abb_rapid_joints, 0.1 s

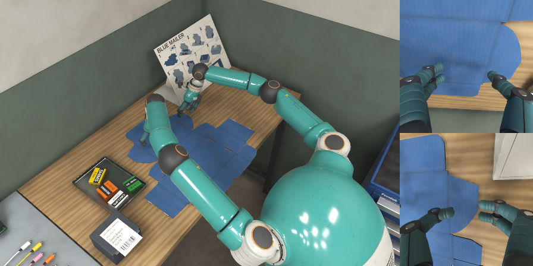R joints 121 47 -77 48 102 -78 111, 727 -150 27, 19 24 -95, 13 -97 -21, 39, tips 0 -29 130, 12 28 131, -12 28 131. L joints 139 33 -113 48 119 -70 -48, 714 63 41, 25 -1 -97, -6 100 -3, 79, tips 0 49 145, 12 -48 147, -12 -48 147. Torso joints 343. Base. Camera -80 636 1053, 47 -52 -72, -74 -67 0
T_ROB_R: MoveAbsJ [120.5,47.0,-76.6,47.8,102.0,-78.4,111.0], vmax, fine, tool0;
T_ROB_R: g_MoveTo 39.5;
T_ROB_R: Set_thumb [0.0,-28.6,129.7];
T_ROB_R: Set_index [11.5,28.0,130.7];
T_ROB_R: Set_middle [-11.5,28.0,130.7];
T_ROB_L: MoveAbsJ [139.1,33.1,-112.9,48.2,119.3,-70.0,-48.0], vmax, fine, tool0;
T_ROB_L: g_MoveTo 79.3;
T_ROB_L: Set_thumb [0.0,48.6,145.2];
T_ROB_L: Set_index [11.5,-47.8,146.9];
T_ROB_L: Set_middle [-11.5,-47.8,146.9];
Set_torso [343.4];
Set_base [0.0,0.0,0.0];

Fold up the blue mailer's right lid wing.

T_ROB_R: MoveAbsJ [120.6,46.0,-76.6,45.7,102.3,-79.4,110.0], vmax, fine, tool0;
T_ROB_R: g_MoveTo 40.1;
T_ROB_R: Set_thumb [0.0,-28.9,129.4];
T_ROB_R: Set_index [11.5,28.6,130.6];
T_ROB_R: Set_middle [-11.5,28.6,130.6];
T_ROB_L: MoveAbsJ [138.9,33.1,-112.9,48.2,119.2,-69.8,-48.0], vmax, fine, tool0;
T_ROB_L: g_MoveTo 79.8;
T_ROB_L: Set_thumb [0.0,48.7,145.2];
T_ROB_L: Set_index [11.5,-48.1,146.9];
T_ROB_L: Set_middle [-11.5,-48.1,146.9];
Set_base [-0.2,0.2,0.0];
